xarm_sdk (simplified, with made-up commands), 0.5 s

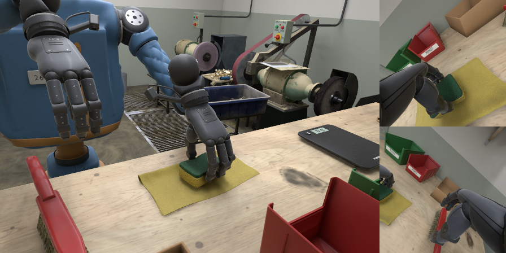R 575 -2 180, 9 1 -100, 99 10 9, 70, tips 17 3 123, 27 90 124, 6 90 125, -16 90 121. L 596 233 33, 0 0 -100, -99 -16 0, 51, tips 17 -12 124, 27 -80 125, 6 -79 125, -15 -75 121. Camera 1002 -42 360, -78 46 -42, 48 87 4
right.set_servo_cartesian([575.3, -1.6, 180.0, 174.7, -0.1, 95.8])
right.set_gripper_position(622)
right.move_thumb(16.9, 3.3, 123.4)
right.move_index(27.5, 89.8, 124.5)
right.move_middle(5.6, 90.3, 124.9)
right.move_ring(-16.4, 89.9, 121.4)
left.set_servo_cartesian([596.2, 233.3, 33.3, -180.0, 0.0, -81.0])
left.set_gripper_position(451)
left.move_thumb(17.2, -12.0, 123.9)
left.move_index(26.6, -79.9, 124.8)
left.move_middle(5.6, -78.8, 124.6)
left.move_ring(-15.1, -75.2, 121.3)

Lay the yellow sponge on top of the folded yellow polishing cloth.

right.set_servo_cartesian([575.3, -1.7, 180.1, 174.7, 0.0, 95.8])
right.set_gripper_position(621)
right.move_thumb(17.0, 3.4, 123.4)
right.move_index(27.7, 89.8, 124.2)
right.move_middle(5.6, 90.4, 124.8)
right.move_ring(-16.8, 90.1, 121.4)
left.set_servo_cartesian([596.3, 235.2, 28.9, -180.1, -0.2, -80.8])
left.set_gripper_position(423)
left.move_thumb(16.3, -14.0, 123.9)
left.move_index(26.6, -79.9, 125.8)
left.move_middle(5.6, -79.8, 124.6)
left.move_ring(-15.1, -75.2, 122.2)
